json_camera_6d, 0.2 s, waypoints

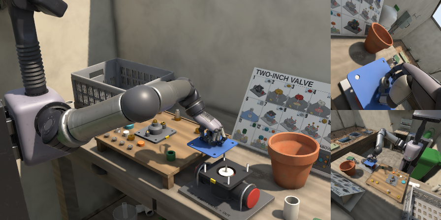R 148 108 1232, 4 90 42, 84 20 -50, 12, tips 14 22 90, 15 56 91, 5 38 53, -8 36 47. Base. Camera 768, -4 -91 -42
{"arm": {"position": [0.148, 0.108, 1.232], "rotation": [0.539, -0.375, 0.754, 0.842, 0.202, -0.501], "gripper": 0.012, "thumb": [0.014, 0.022, 0.090], "index": [0.015, 0.056, 0.091], "middle": [0.005, 0.038, 0.053], "ring": [-0.008, 0.036, 0.047]}, "base": [0.000, 0.000, 0.000]}

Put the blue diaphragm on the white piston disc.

{"arm": {"position": [0.166, 0.126, 1.194], "rotation": [0.550, -0.370, 0.749, 0.835, 0.204, -0.512], "gripper": 0.000, "thumb": [0.015, 0.031, 0.087], "index": [0.016, 0.046, 0.088], "middle": [0.005, 0.038, 0.053], "ring": [-0.008, 0.036, 0.047]}, "base": [0.000, 0.000, 0.000]}
